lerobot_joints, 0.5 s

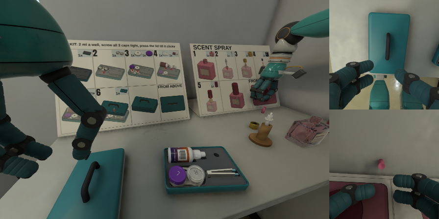R joints 72 81 -64 65 100 -79 -98, 515 -524 50, -1 7 -100, -13 99 7, 22, tips 0 -20 129, 12 19 131, -12 19 131. L joints 147 44 -125 132 -72 41 4, 316 76 117, 0 1 -100, -1 -100 -1, 30, tips 0 24 146, 12 -23 147, -12 -23 147. Torso joints 445. Base. Head -14 26. Camera 194 -23 217, 87 -22 -44, -25 -97 0
{"right_j1.pos": 72.2, "right_j2.pos": 80.6, "right_j3.pos": -64.1, "right_j4.pos": 64.7, "right_j5.pos": 99.8, "right_j6.pos": -79.2, "right_j7.pos": -97.7, "right_grip.pos": 17, "right_thumb_x.pos": 0.0, "right_thumb_y.pos": -20.2, "right_thumb_z.pos": 129.3, "right_index_x.pos": 11.5, "right_index_y.pos": 19.0, "right_index_z.pos": 130.6, "right_middle_x.pos": -11.5, "right_middle_y.pos": 18.9, "right_middle_z.pos": 130.8, "left_j1.pos": 146.5, "left_j2.pos": 43.6, "left_j3.pos": -125.3, "left_j4.pos": 132.4, "left_j5.pos": -71.7, "left_j6.pos": 41.0, "left_j7.pos": 4.0, "left_grip.pos": 23, "left_thumb_x.pos": 0.0, "left_thumb_y.pos": 23.8, "left_thumb_z.pos": 145.6, "left_index_x.pos": 11.5, "left_index_y.pos": -22.9, "left_index_z.pos": 146.9, "left_middle_x.pos": -11.5, "left_middle_y.pos": -22.9, "left_middle_z.pos": 146.7, "t1.pos": 445.4, "forward.pos": 0.0, "left.pos": 0.0, "turn_left.pos": 0.0, "pan.pos": -14.2, "tilt.pos": 25.8}

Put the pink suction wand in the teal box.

{"right_j1.pos": 71.9, "right_j2.pos": 80.4, "right_j3.pos": -64.1, "right_j4.pos": 64.1, "right_j5.pos": 99.5, "right_j6.pos": -78.8, "right_j7.pos": -98.0, "right_grip.pos": 18, "right_thumb_x.pos": 0.0, "right_thumb_y.pos": -19.8, "right_thumb_z.pos": 129.3, "right_index_x.pos": 11.5, "right_index_y.pos": 19.5, "right_index_z.pos": 130.6, "right_middle_x.pos": -11.5, "right_middle_y.pos": 18.5, "right_middle_z.pos": 130.7, "left_j1.pos": 146.5, "left_j2.pos": 43.6, "left_j3.pos": -125.3, "left_j4.pos": 132.4, "left_j5.pos": -71.7, "left_j6.pos": 41.1, "left_j7.pos": 4.0, "left_grip.pos": 24, "left_thumb_x.pos": 0.0, "left_thumb_y.pos": 23.3, "left_thumb_z.pos": 145.5, "left_index_x.pos": 11.5, "left_index_y.pos": -22.3, "left_index_z.pos": 146.6, "left_middle_x.pos": -11.5, "left_middle_y.pos": -22.4, "left_middle_z.pos": 146.6, "t1.pos": 445.5, "forward.pos": 0.0, "left.pos": 0.0, "turn_left.pos": 0.0, "pan.pos": -14.3, "tilt.pos": 25.7}
